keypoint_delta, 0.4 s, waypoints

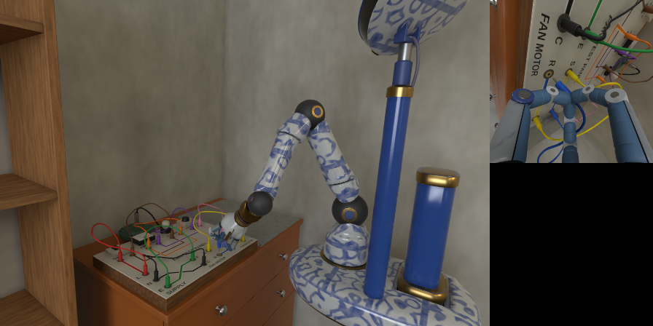R -73 440 931, -51 70 50, -49 -72 49, 2, tips 0 -9 130, 8 2 133, -9 2 133. Base. Camera 1439, 1 18 98, 100 -4 0

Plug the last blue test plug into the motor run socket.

R499499500499497503503503498t500501499i490497494m509498494 B500500500
